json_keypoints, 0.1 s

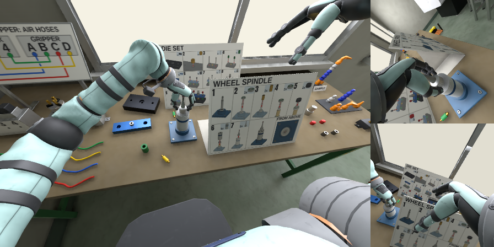R 378 -313 385, 12 46 -88, 97 -26 0, 81, tips 13 -10 103, 18 89 104, 3 90 105. L 471 -114 159, 0 1 -100, 18 98 1, 30, tips 13 -18 105, 20 -61 105, 6 -61 106. Base. Head -15 44. Camera 148 -24 491, 59 -19 -79, -26 -96 4
{"right": {"points": [364.2, -367.7, 491.4, 329.9, -300.1, 385.6, 427.1, -325.9, 385.4], "thumb": [12.7, -10.4, 103.3], "index": [17.8, 89.0, 104.3], "middle": [3.4, 89.6, 105.3]}, "left": {"points": [471.2, -114.6, 278.9, 475.9, -88.9, 159.2, 466.6, -138.3, 158.7], "thumb": [13.0, -18.0, 104.9], "index": [19.8, -60.7, 105.2], "middle": [5.6, -60.8, 105.6]}, "base": [0.0, 0.0, 0.000], "head": [-0.268, 0.764]}

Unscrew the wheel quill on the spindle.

{"right": {"points": [364.1, -367.6, 491.3, 329.8, -300.1, 385.5, 427.0, -325.8, 385.4], "thumb": [12.6, -10.3, 103.3]}, "left": {"points": [471.1, -114.2, 278.4, 485.2, -94.3, 158.3, 456.6, -134.2, 158.4], "thumb": [13.0, -21.3, 104.5], "index": [19.8, -58.9, 105.2], "middle": [5.6, -57.8, 105.1]}, "base": [0.0, 0.1, 0.000], "head": [-0.267, 0.763]}
